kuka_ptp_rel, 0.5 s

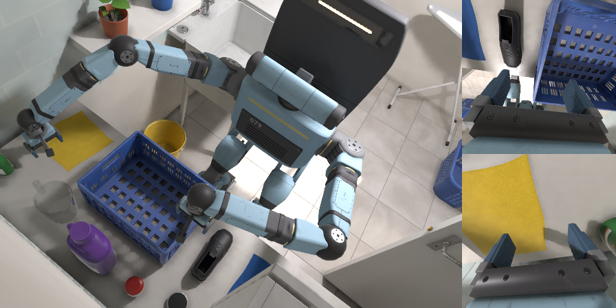R joints -61 143 2 57 -22 61 -103, 675 -664 930, -4 1 -100, 99 -12 -4, 94. L joints 102 12 -87 82 -79 97 -110, 607 -13 1121, 0 0 -100, 0 -100 0, 94. Torso joints 236. Camera 935 116 2107, -52 -15 -84, -56 80 20

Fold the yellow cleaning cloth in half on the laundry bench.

R: PTP_REL {A1 0.50, A2 -0.01, A3 -0.12, A4 0.17, A5 -0.12, A6 0.24, A7 0.06}
L: PTP_REL {A1 0.33, A2 -0.03, A3 0.12, A4 -0.11, A5 0.26, A6 0.23, A7 -0.02}
SET_torso({t1 -42.1})
